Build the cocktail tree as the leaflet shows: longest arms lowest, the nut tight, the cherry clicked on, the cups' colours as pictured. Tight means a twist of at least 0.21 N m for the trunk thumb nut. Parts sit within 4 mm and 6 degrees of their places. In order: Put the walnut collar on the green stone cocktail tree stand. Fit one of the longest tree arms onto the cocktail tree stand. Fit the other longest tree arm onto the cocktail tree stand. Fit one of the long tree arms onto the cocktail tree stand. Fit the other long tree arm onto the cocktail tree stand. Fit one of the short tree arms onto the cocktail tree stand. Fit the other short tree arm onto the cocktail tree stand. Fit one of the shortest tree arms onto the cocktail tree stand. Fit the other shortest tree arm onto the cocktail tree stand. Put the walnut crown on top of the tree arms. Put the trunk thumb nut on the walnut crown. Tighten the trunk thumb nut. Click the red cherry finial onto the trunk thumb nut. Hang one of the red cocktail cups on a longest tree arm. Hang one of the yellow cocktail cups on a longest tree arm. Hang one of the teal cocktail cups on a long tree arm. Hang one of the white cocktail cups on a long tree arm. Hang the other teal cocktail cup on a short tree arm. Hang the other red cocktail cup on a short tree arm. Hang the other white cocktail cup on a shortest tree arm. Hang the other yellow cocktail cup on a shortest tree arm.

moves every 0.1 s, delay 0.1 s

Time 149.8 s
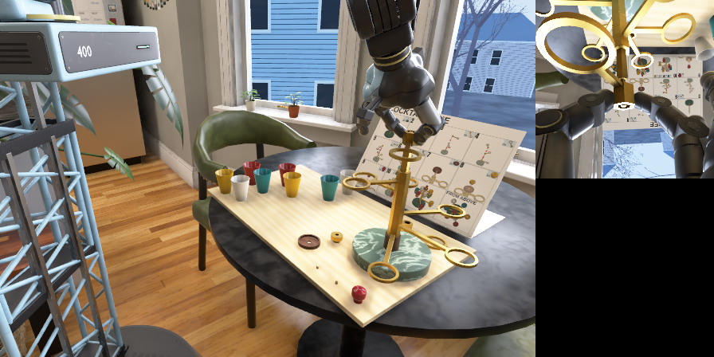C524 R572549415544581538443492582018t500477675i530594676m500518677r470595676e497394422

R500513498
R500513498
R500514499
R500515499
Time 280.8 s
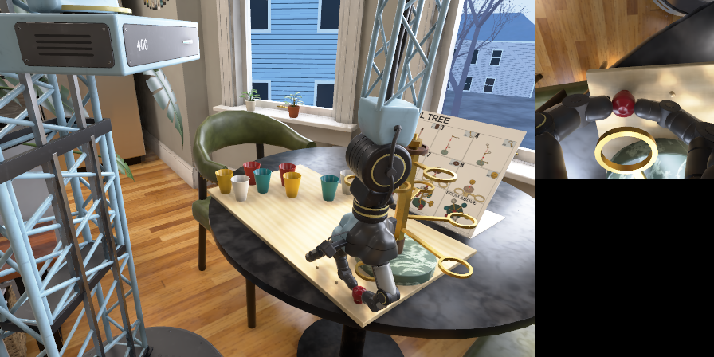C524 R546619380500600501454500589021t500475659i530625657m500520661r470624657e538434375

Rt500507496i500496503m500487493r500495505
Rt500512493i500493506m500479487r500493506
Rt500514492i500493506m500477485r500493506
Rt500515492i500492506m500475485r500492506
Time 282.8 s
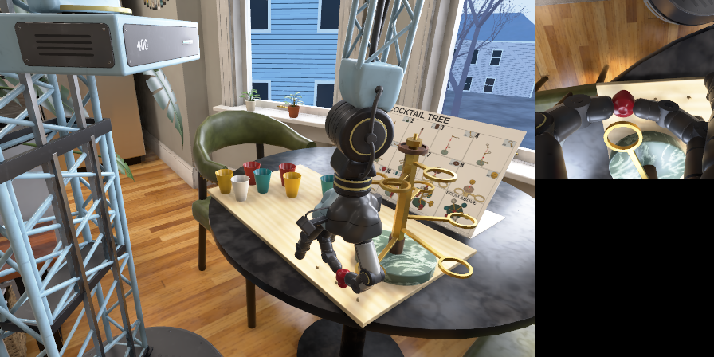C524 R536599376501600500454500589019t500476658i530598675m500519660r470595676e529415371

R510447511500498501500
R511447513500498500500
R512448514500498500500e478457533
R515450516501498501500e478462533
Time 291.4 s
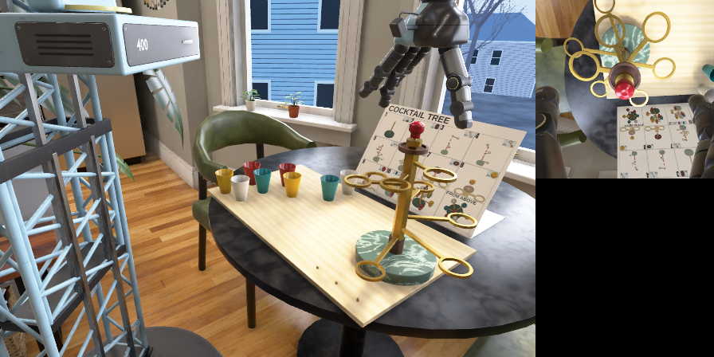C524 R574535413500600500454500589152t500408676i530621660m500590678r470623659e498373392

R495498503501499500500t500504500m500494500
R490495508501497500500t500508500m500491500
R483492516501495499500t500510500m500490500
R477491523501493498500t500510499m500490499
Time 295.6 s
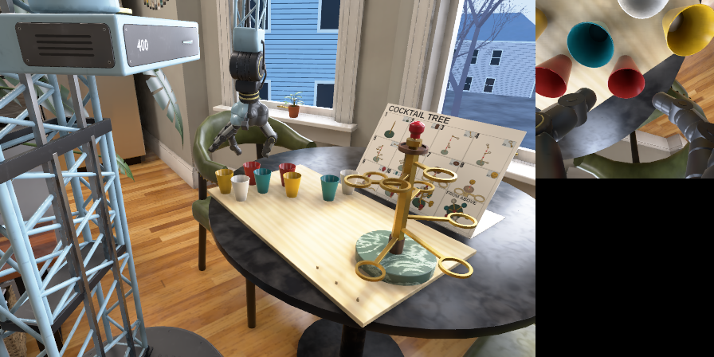C524 R488593516501598521401498516067t500454676i530625657m500544678r470624657e483409491

hold
R498504500
R498508501
R498515503
R497522505
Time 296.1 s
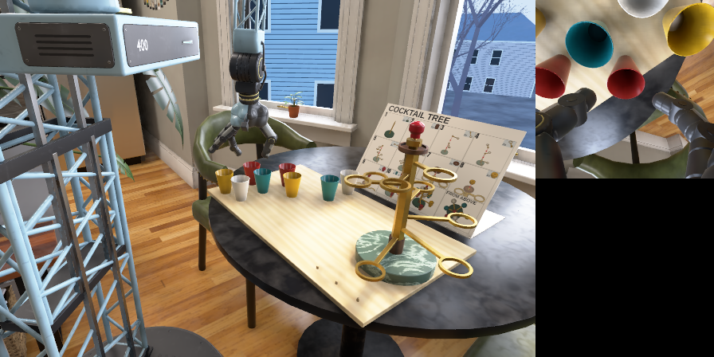C524 R488595517501598521401498516067t500454676i530625657m500544678r470624657e483410491

R497525505
R498523503
R498518500
R498512500
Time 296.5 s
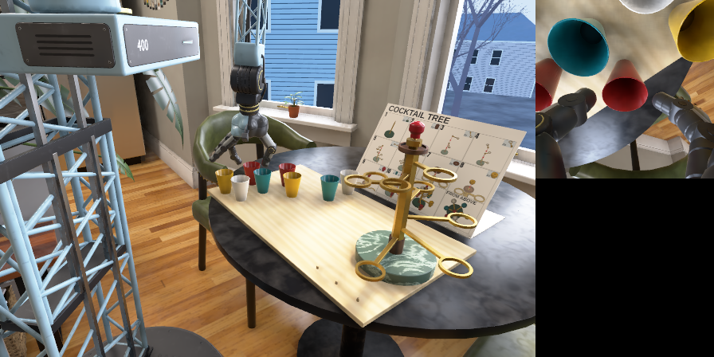C524 R488604519501598521401497516067t500454676i530625657m500544678r470624657e484419496

R497507499
R497504499
hold
hold
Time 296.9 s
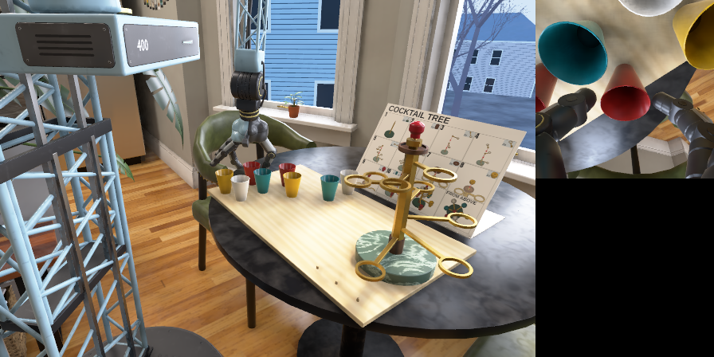C524 R488607519501598521401498516067t500454676i530625657m500544678r470624657e484422498

hold
Rt500503500m500497500
Rt500507500m500493500
Rt500510500m500490500
Rt500502500m500497500
Rt500505499i500497503m500493499r500497503
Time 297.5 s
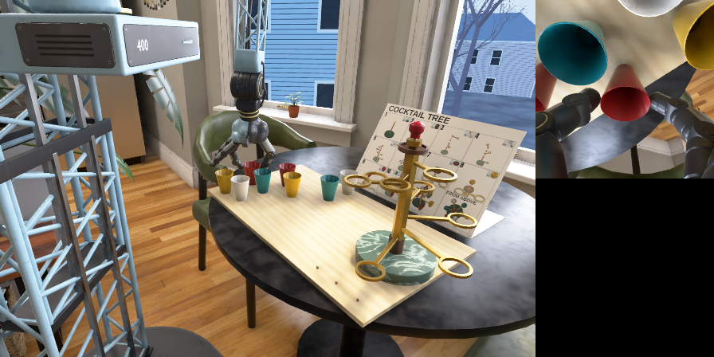C524 R488607519501598521401498516054t500460676i530625657m500537678r470624657e484422498

Rt500508498i500493506m500488497r500493506
Rt500511498m500484497
Ri500492506m500486497r500492506
Rt500510498i500492506m500486497r500492506
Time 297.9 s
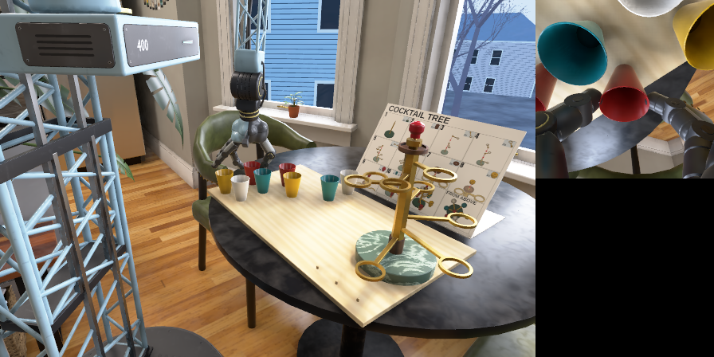C524 R488607519501598521401498516050t500462675i530619662m500535678r470618662e484422498

Ri500492506r500492506
Ri500492505r500492505
Ri500492505r500492505
R498499499i500492505r500492505
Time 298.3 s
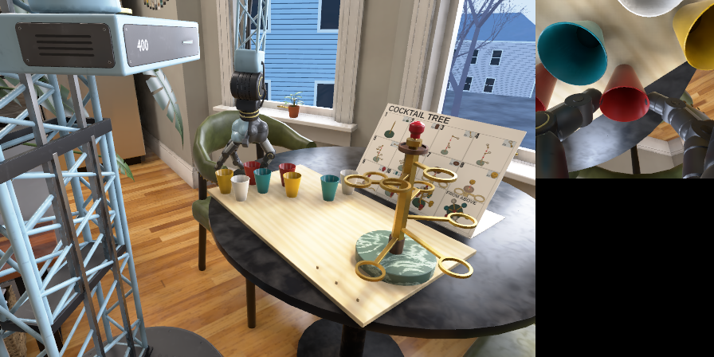C524 R488607519501598521401498516050t500462675i530607670m500535678r470607670e484422498

R498496499i500492505r500492505
R497487497
R495475494
R493464490
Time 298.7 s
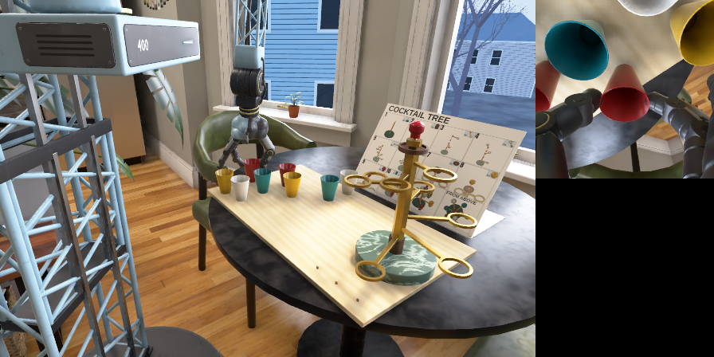C524 R488601518501598522401498516050t500462675i530600675m500535678r470600674e483416496

R492456484500501500500
R494458476
R498467466
R504479457499501501500
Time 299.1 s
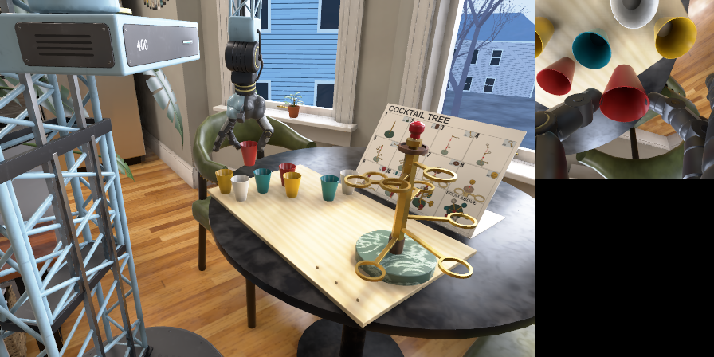C524 R487583508502598522402498517050t500462675i530600675m500535678r470600675e480399485

R510489449e536495464
R513495444e541501462
R514498442e541504461
R515500442e540506460
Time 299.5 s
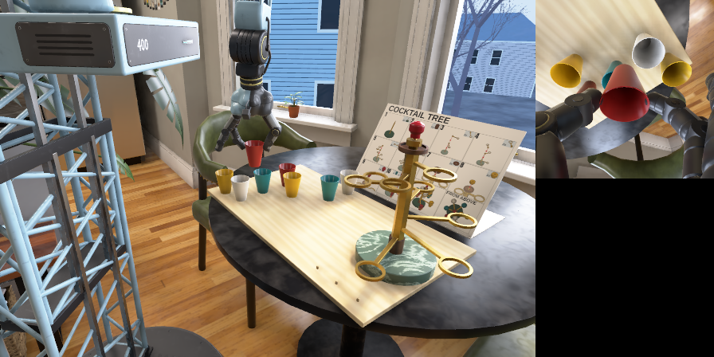C524 R493579489501598521402497518050t500462675i530600675m500535678r470600675e489395474

R516502443500499500500e539507459
R516503443
R516503443500499500500
R516502443
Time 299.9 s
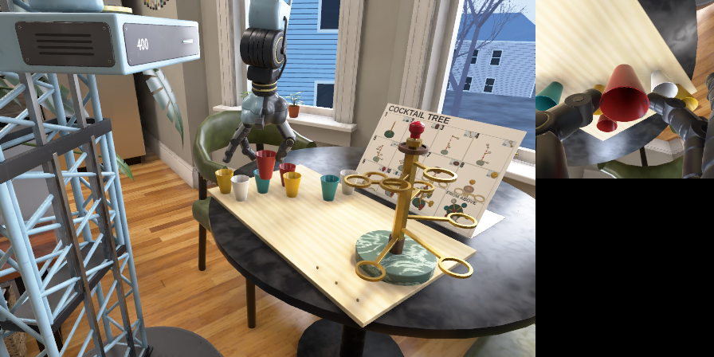C524 R501579465501598521401498517050t500462675i530600675m500535678r470600675e504396459

R516501442500499500500
R516502442
R516503443
R516503444500501500500
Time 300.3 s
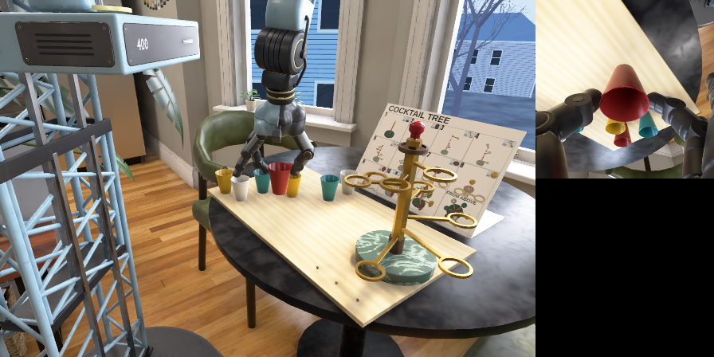C524 R510579441501598521401498516050t500462675i530600675m500535678r470600675e516397437

R516504445e511502449
R516505445500501500500e508504462
R518505445500501500500e506505467
R519505446500501501500e504504460
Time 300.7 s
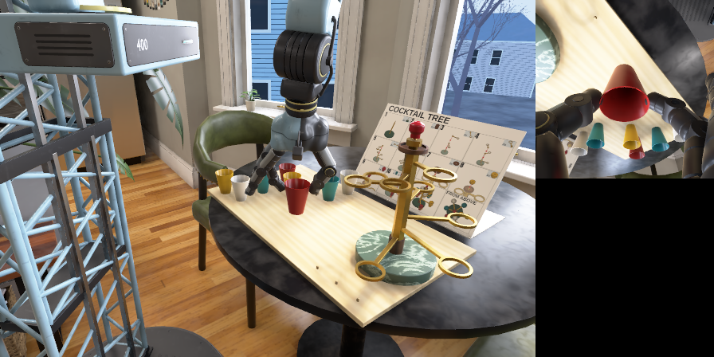C524 R520580415501598521401498517050t500462675i530600675m500535678r470600675e523398411

R521506447e502504455
R525507448500501500500e502506464
R530508453e505510483
R535509460e510515505
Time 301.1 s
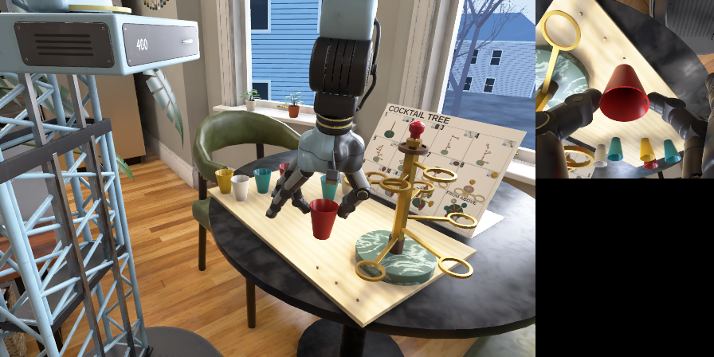C524 R534582394501598521402497518050t500462675i530600675m500535678r470600675e524400389

R539510467
R535510474
R525508483
R513505490
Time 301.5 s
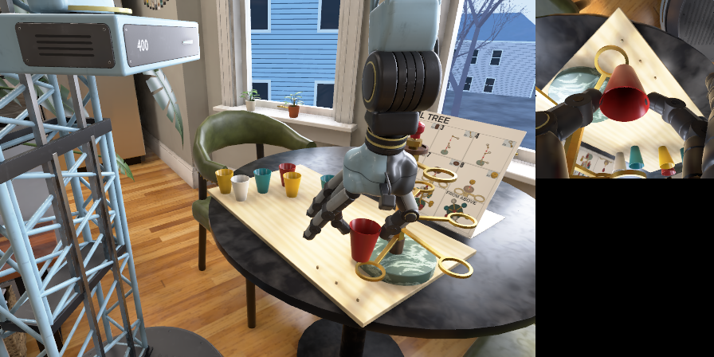C524 R549586383500598521402497518050t500462675i530600675m500535678r470600675e528407389

R504502495
R499501498500501499500
hold
hold
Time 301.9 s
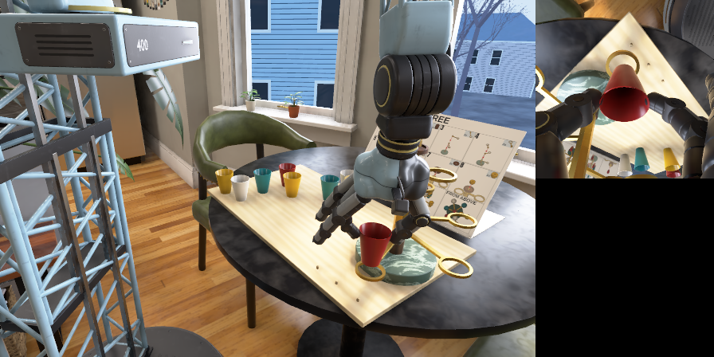C524 R551586383501598521402497519050t500462675i530600675m500535678r470600675e528408390

R498504499
R498508498
R498513498
R499518498
